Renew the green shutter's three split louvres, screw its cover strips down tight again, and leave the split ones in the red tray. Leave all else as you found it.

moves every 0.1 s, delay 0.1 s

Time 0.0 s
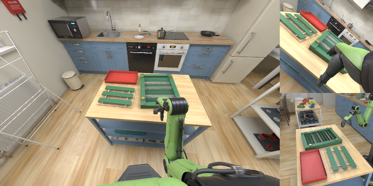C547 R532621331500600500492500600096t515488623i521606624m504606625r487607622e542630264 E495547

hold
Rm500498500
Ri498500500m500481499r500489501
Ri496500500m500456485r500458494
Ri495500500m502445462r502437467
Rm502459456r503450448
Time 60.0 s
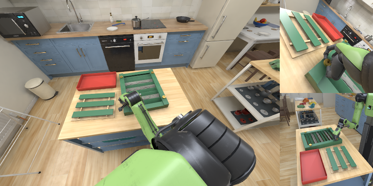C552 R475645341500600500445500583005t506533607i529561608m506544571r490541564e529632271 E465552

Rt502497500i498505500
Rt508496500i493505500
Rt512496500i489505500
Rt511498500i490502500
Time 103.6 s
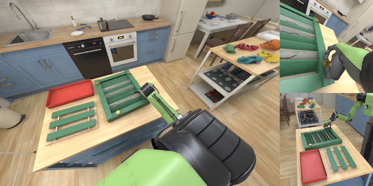C552 R510645362500600500511500599007t507531607i527562608m506543572r490541564e559623290 E465552

Rt497500500i503501500
Rt496498500i503504500
Rt499497499i501504499
Rt505496500i496505500
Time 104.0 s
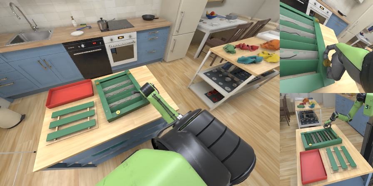C552 R510645362500600500511500599008t503531607i531564608m506543572r490541564e559623290 E465552

Rt511496500i491505500
Rt513497500i489504500
Ri491501499
Rt505502499i496497499
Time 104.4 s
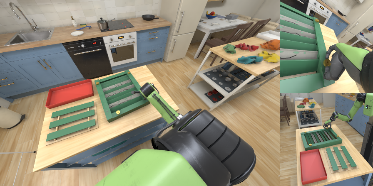C552 R510645362500600500511500599015t515527606i521569608m506543572r490541564e559623290 E465552

Rt502505499i499493499
Rt501507499i501492499
Rt499506499
Rt498505499
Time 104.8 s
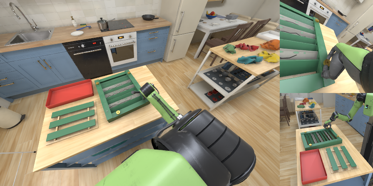C552 R510645362500600500510500599010t517529606i518565608m506543572r490541564e559623290 E465552

Rt497505498i502494498
Rt496506498i504494498
Rt495506498i505493498
Rt495507498i504493498
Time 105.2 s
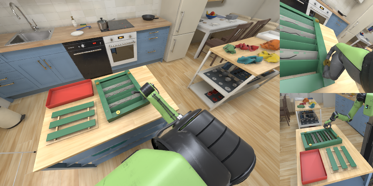C552 R510645362500600500511500599009t513530606i523564608m506543572r490541564e559623290 E465552

Rt496508498i503493498
Rt497508498i502493498
Rt499508498i501493498
Rt497501500i503500500
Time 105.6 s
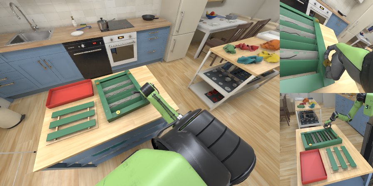C552 R510645362500600500511500599005t507532606i528561608m506543572r490541564e559623290 E465552

Rt496498500i504503500
Ri503505500
Rt502497500i498505500
Rt508496500i492506500
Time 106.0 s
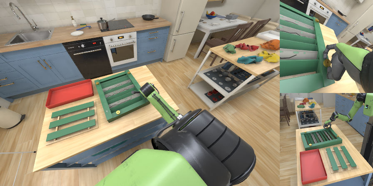C552 R510645362500600500511500599009t504530606i531565608m506543572r490541564e559623290 E465552

Rt512496500i488505500
Rt511498500i489502500
Rt507501499i494498499
Rt503504499i498494499
